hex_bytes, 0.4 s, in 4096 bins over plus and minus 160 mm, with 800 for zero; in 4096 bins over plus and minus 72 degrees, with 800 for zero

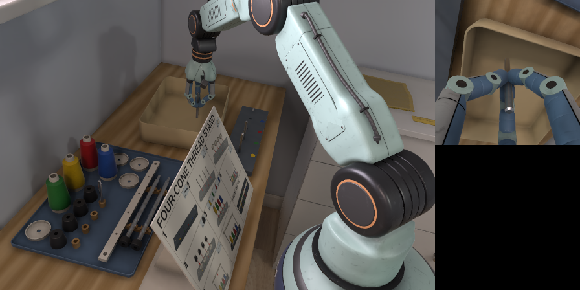R -2 579 952, -1 100 0, -93 0 37, 1, tips 0 -7 145, 7 4 146, -9 5 146. Base. Camera 751, 6 61 79, 99 -10 0

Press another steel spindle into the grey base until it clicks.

3FC50A854803802900E10800800800800800800800800800800800800
